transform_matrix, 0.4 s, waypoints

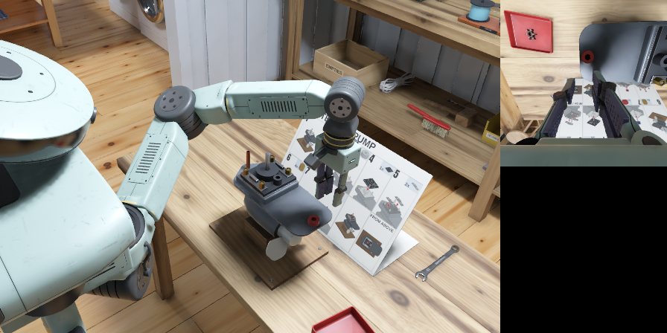R 702 -87 277, 0 0 -100, 2 100 0, 29. Base. Camera 62 -607 1008, 48 61 -63, 79 -62 0
matrix: -1.000 0.017 -0.001 0.702 0.017 1.000 -0.002 -0.087 0.001 -0.002 -1.000 0.277; gripper: 0.029
base: 0.000 0.000 0.000

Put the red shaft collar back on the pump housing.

matrix: -1.000 0.008 0.000 0.666 0.008 1.000 -0.002 -0.078 0.000 -0.002 -1.000 0.245; gripper: 0.042
